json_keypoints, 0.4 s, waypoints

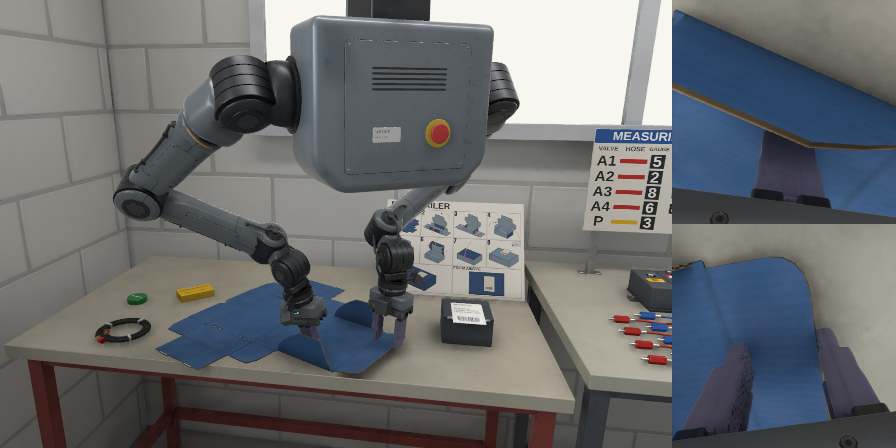R 146 -92 31, 6 3 -100, -83 -55 -7, 48. L 192 80 17, -1 -24 -97, 71 68 -18, 0. Base. Camera -825 394 599, 91 -33 -26, -34 -94 0
{"right": {"points": [139.0, -96.2, 151.1, 174.0, -73.5, 33.6, 117.5, -110.6, 29.1]}, "left": {"points": [193.5, 108.8, 133.1, 199.2, 86.3, 14.9, 185.0, 72.8, 18.5]}, "base": [0.0, 0.0, 0.000]}

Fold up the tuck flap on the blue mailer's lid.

{"right": {"points": [135.4, -96.1, 161.7, 171.6, -72.5, 45.1, 117.2, -107.8, 39.3]}, "left": {"points": [188.5, 111.0, 121.2, 193.0, 88.9, 2.9, 178.7, 75.3, 6.6]}, "base": [0.0, 0.1, 0.000]}
